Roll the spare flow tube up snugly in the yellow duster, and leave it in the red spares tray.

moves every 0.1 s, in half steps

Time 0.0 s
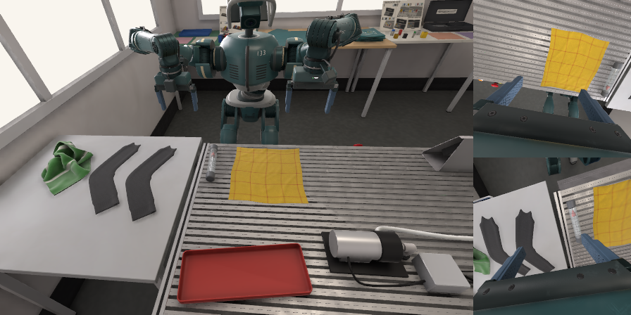C541 R442602433500600499600500491110e399558494 L551592406500600499400500509110e591550469

hold
B500502500
B500507501
B501514501
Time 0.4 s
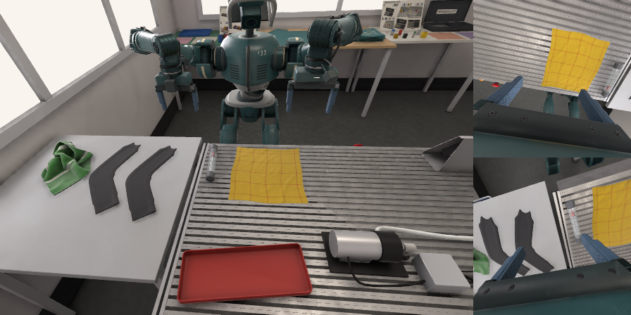C541 R444602433500600499600500491110e400558493 L552592406500600499400500509110e592550469

B501520502
B502526502
B502531503
B502534503
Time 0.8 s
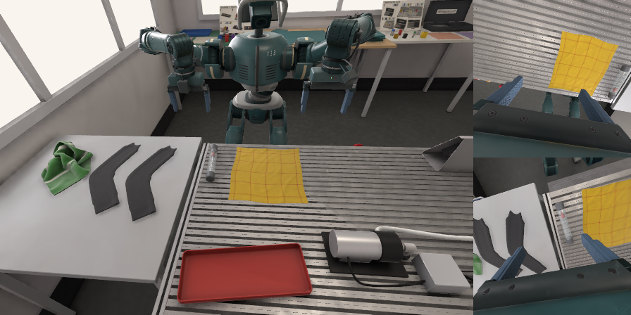C541 R454602431500600499600500492110e411559491 L562592405500600499400500509110e603550468

B502535503
B502536503
B502534503
B502532502
